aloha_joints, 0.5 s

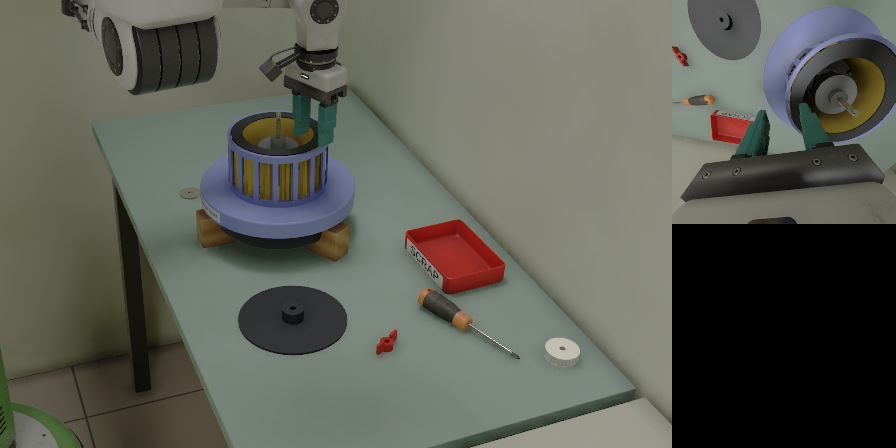R joints -133 81 97 100 -80 -85 -30, 397 440 234, 0 -1 -100, -88 47 0, 43. Torso joints 511. Base. Camera 760 -981 998, -18 82 -54, 97 24 3
[-2.329, 1.406, 1.698, 1.748, -1.388, -1.482, -0.520, 0.46, 0.511, 0.000, 0.000, 0.000]

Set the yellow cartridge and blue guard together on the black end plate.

[-2.296, 1.330, 1.729, 1.597, -1.325, -1.423, -0.646, 0.46, 0.512, 0.000, 0.000, 0.000]
